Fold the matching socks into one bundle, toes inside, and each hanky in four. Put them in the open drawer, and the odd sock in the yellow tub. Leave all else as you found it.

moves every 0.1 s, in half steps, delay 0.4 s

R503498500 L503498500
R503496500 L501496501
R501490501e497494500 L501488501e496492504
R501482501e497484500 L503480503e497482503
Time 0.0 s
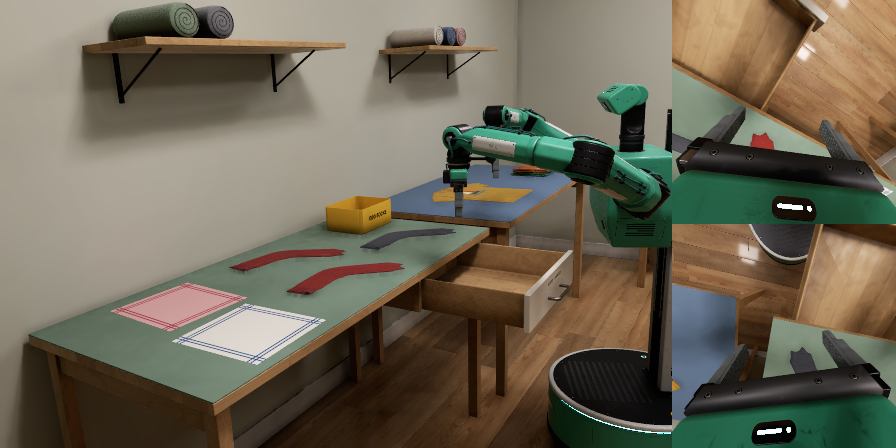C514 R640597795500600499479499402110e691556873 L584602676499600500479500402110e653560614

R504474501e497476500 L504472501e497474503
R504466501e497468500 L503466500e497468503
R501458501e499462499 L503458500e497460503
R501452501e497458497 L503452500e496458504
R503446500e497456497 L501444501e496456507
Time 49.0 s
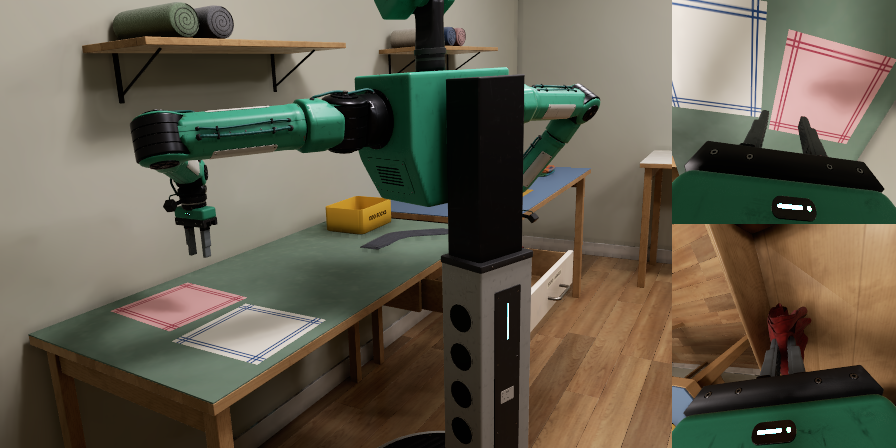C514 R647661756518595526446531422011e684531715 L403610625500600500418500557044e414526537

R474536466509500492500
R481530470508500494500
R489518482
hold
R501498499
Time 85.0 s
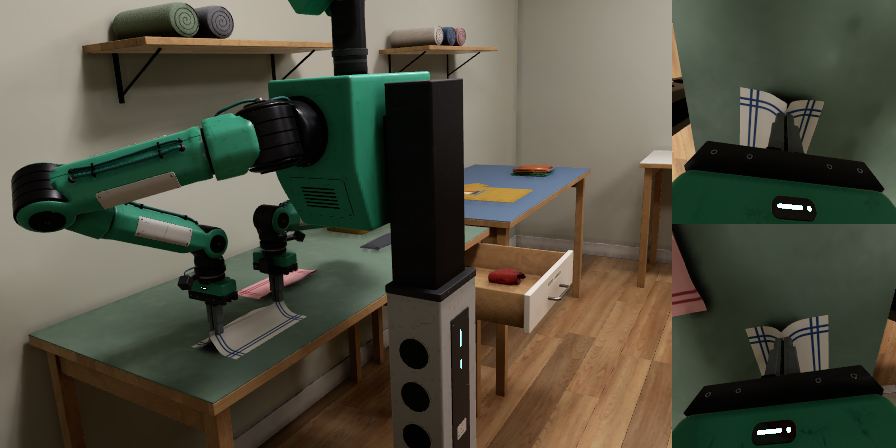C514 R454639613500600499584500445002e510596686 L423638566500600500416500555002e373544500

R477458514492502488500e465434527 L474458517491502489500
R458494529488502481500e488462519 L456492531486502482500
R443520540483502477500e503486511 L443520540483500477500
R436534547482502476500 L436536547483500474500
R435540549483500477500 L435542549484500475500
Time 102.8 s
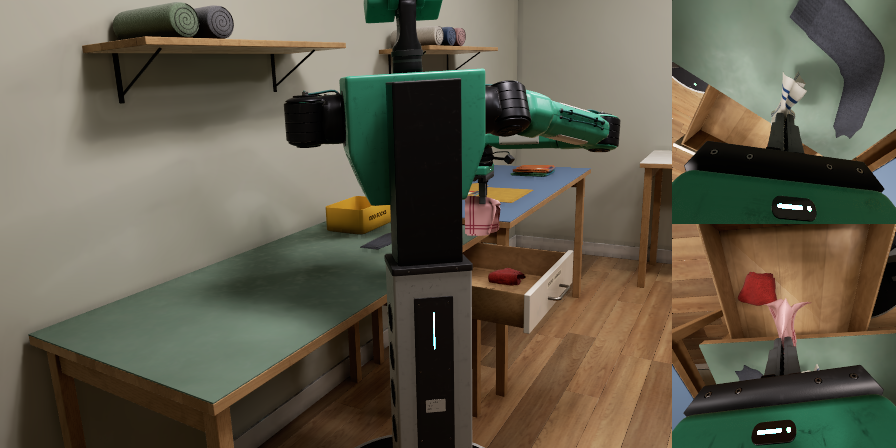C514 R622611739500600500451500413002e686550679 L574612749500600500516500599002e485526717

B511479442
B510481448
B509484454
B508487460
B506489468
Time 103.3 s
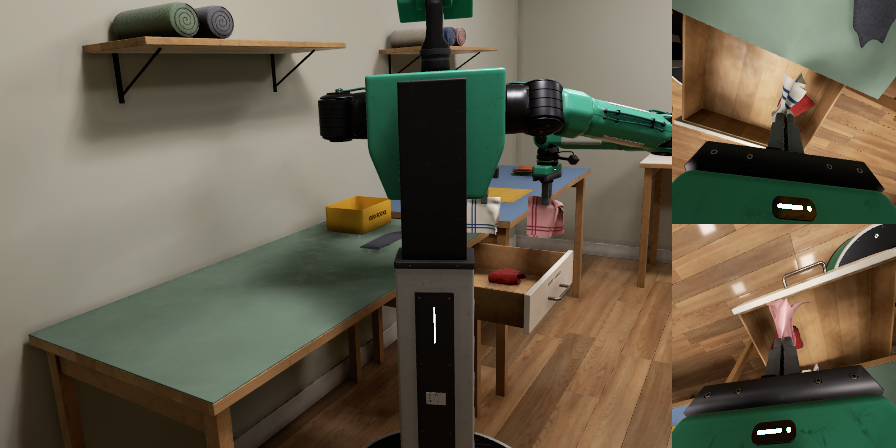C514 R668611721500600500430500429002e714550645 L623611743500600500541500591002e531526735

B505491475
B504494482
B502496489
hold
hold
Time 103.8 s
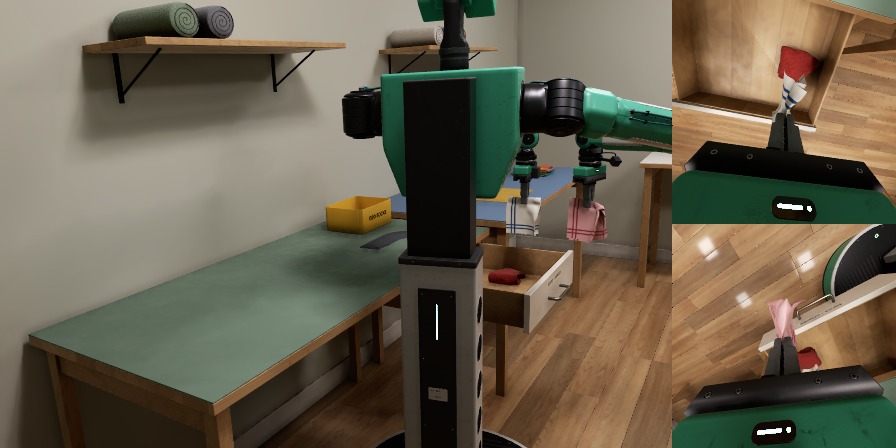C514 R692611705500600500420500440002e727550621 L652612734500600500555500583002e561526741

hold
hold
hold
hold
hold
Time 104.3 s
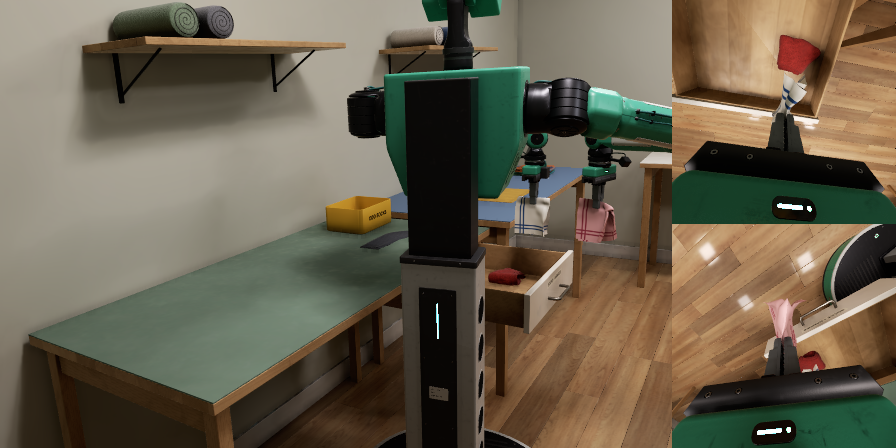C514 R696611701500600500418500443002e730550615 L657611732500600500557500582002e568526741

hold
hold
hold
hold
hold
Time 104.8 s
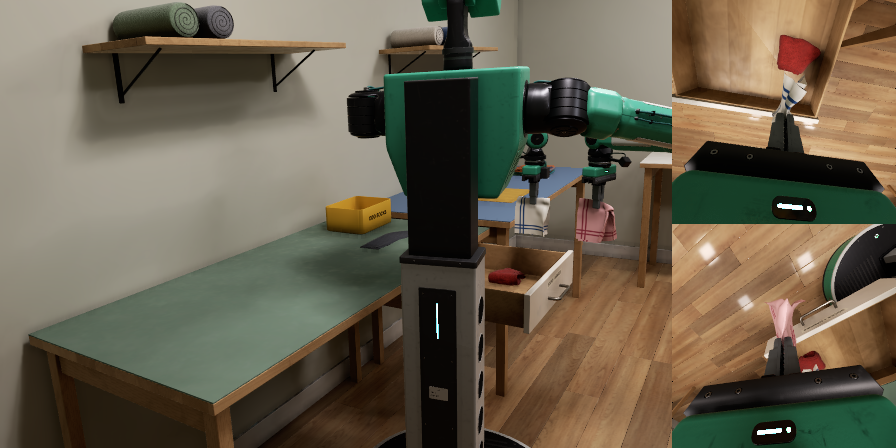C514 R696611701500600500418500443002e730550615 L657612732500600500557500582002e568526741

hold
hold
hold
hold
hold
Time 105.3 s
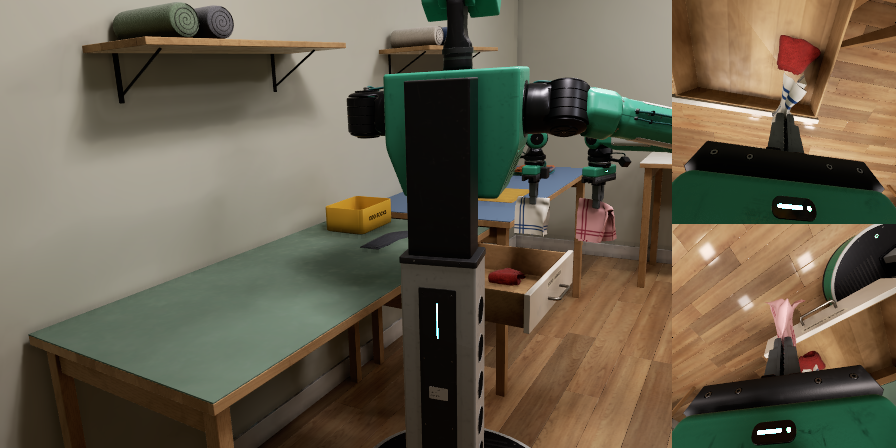C514 R696611702500600500418500443002e730550615 L657611732500600500557500582002e568526741

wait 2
L502524507503500497500
L507556517507500495500
L511580521509500492500
L511594521514500491500e520552483
L502600510515500489500e513550485
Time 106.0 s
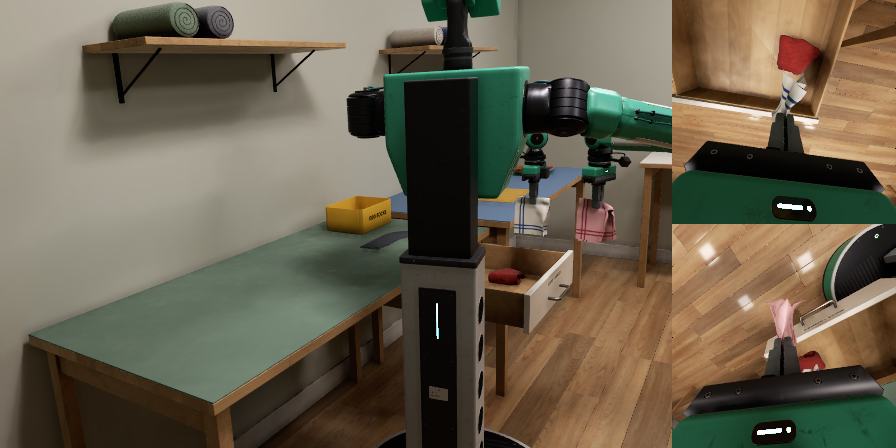C514 R696611702500600500418500443002e730550615 L657611732500600500557500582002e568526741

L491596495516500488500e508548488
L480576477515500489500e501534493
L474556466514500491500
L472542462514500491500
R496498502 L468540455512500489500e492530500
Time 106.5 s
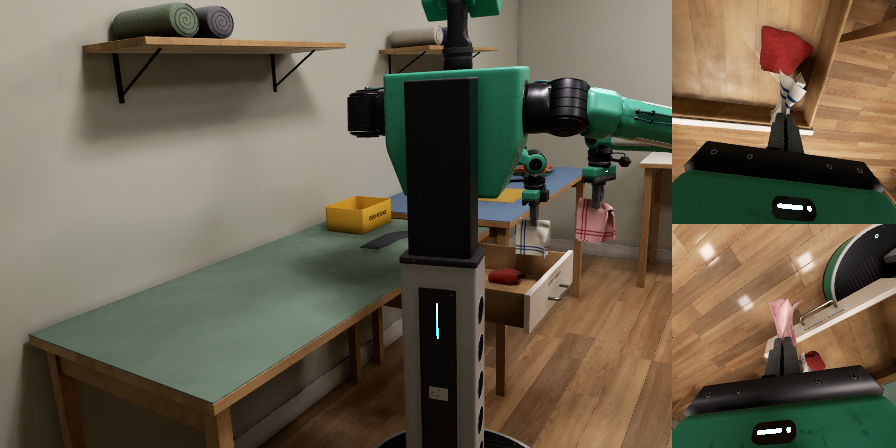C514 R696611702500600500418500443002e730550615 L659634737507599510557488581002e571538738

R484500518500496500500 L462542447512500489500e479544503
R467502537500492500500 L457544443514500491500e483544498
R449506557500486500500 L462538450511500494500e493538493
R438508573501482499500 L469530456508500494500e487544494
R432508582501482499500 L466534457508500494500e478558491
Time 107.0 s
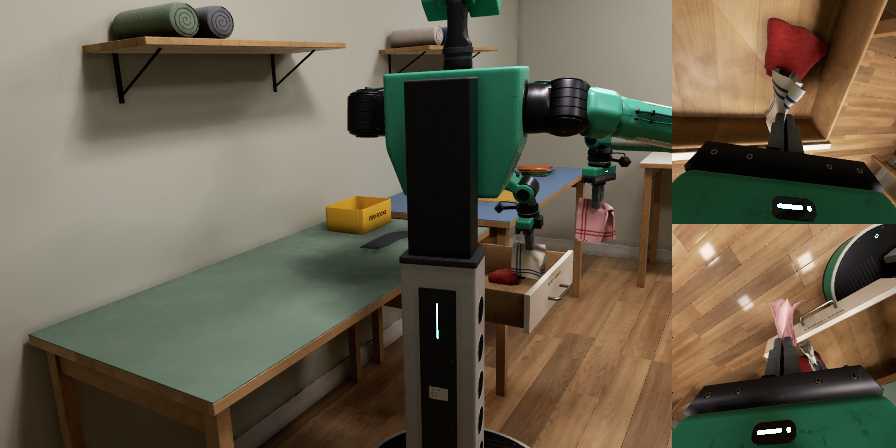C514 R696611702500600500418500443002e730550615 L653651728516596523555472579002e570545738

R430508585501482499500 L462542450510500495500e484560485
R428508583501480499500 L463544448510500495500e493552481
R430506582501480499500 L465546450508500494500e485562478
R435506579500482500500 L466548451508500494500e473572476
R439508571500484500500 L466548454507500495500e477568472
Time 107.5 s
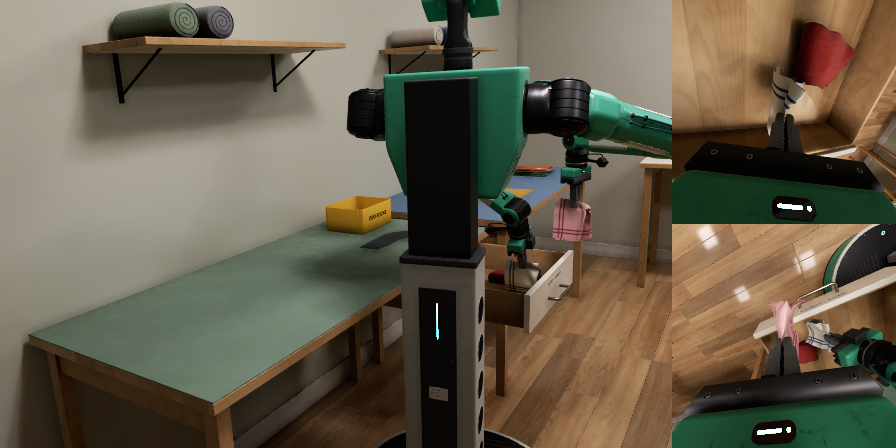C514 R683614719500600500427500432002e724556636 L643662714523592532553461576002e565558737

R454504555501488499500 L469542459507500495500e477562472
R468502536501492499500 L474536466505500497500e473558473
R484500515 L485520478503500497500e479536484
R495498503
hold
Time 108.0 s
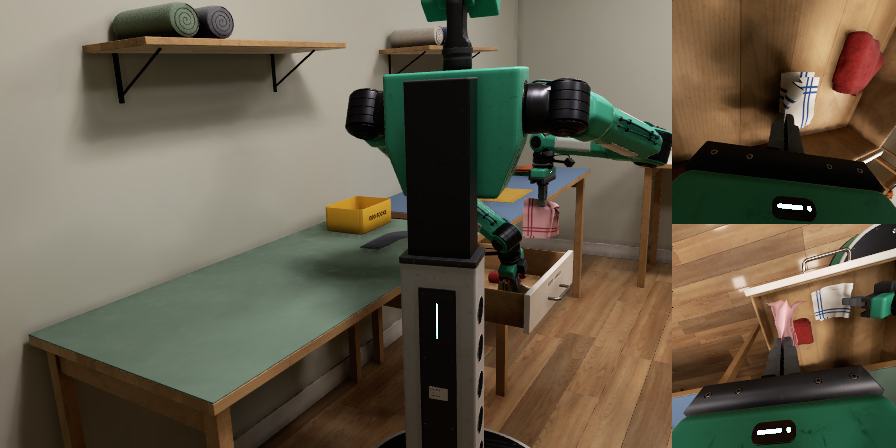C514 R665617741500600499440499420002e710559660 L634675700527588539550453572002e560576730

hold
hold
hold
hold
L499498499500500500514
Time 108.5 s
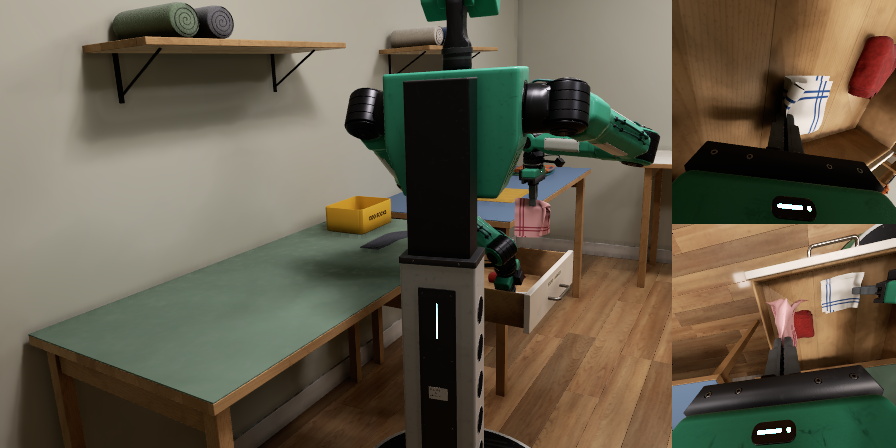C514 R661617746500600500443500418002e706560665 L631680696529586541549450571002e556584727

hold
hold
hold
L497492497496500504500
L492476491484500512500
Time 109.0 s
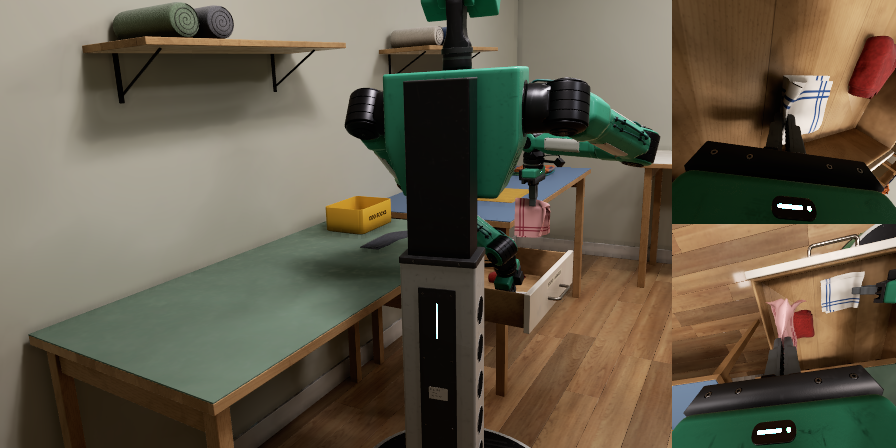C514 R661617746500600500443500418002e706560665 L631680696529587541549450571016e556584727

L489466488474500517500
L490476491471500520500
L491496489476500518500
L492520491486500509500
L492532491e502514489
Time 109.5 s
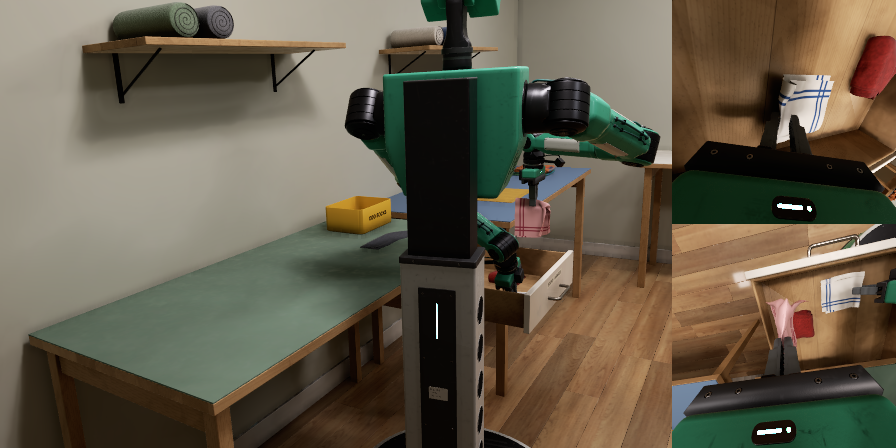C514 R661617746500600500443500418002e706560665 L630678695525590536552456574016e556582728

L493530493e504512490
L496520496500500500500
hold
L499490499500494500500
L499462499499484499500
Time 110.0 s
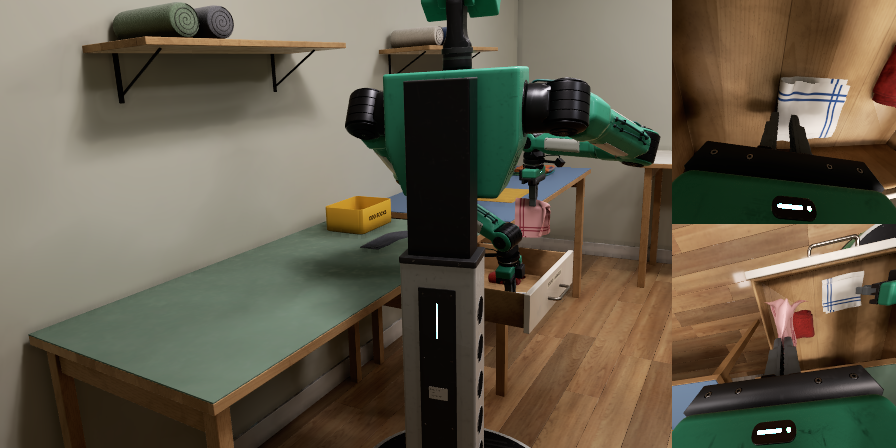C514 R661617746500600500443500418002e706560665 L628679692514597520556476580016e556580730

L499432499497472497500
L499402499496458496500
L496382504497448495500e483468528
L485378516496444496500e476464532
R490502505 L475390531496444496500e462470533
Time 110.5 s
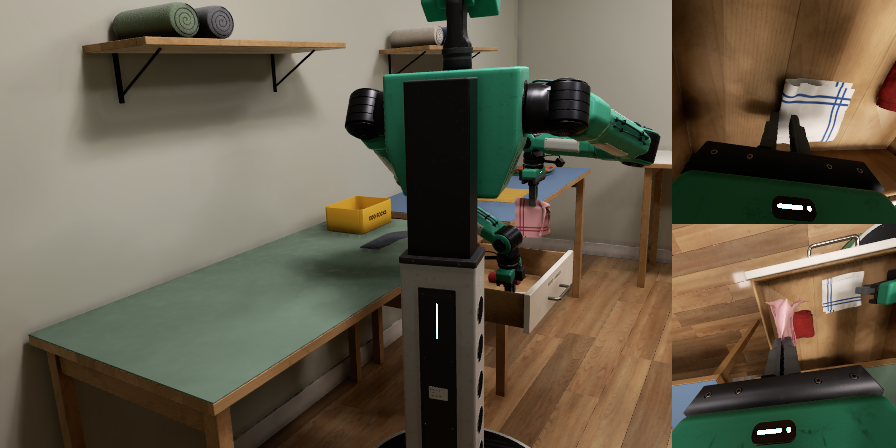C514 R661617746500600500443500418002e706560665 L628678692513597520551476583016e555581730

R469508520 L464420546496444496500e448480531
R443514537500498500500 L452446559496444496500e434486529
R424522552 L442470571496444496500e419492524
R415530556504500498500 L434482583496442496500e406494521
R416540549505500497500 L426488592496442496500e398492518
